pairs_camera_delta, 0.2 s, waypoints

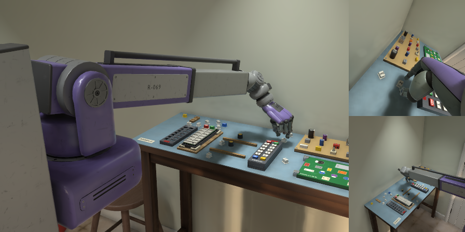R 405 68 1339, 14 88 45, 74 21 -64, 6, tips 15 30 122, 15 66 123, 6 37 87, -8 32 78, -18 32 70. Base. Camera 559, -3 -94 -34

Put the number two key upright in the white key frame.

position x=+2 y=+3 z=+2 rotation rx=+0.2 ry=+1.1 rz=-0.1 thumb thumb_x=+0 thumb_y=+0 thumb_z=+0 index index_x=+0 index_y=+0 index_z=+0 middle middle_x=+0 middle_y=+0 middle_z=+0 ring ring_x=+0 ring_y=+0 ring_z=-1 little little_x=+0 little_y=+0 little_z=+0 | base forward=+0 left=+0 turn_left=+0.0
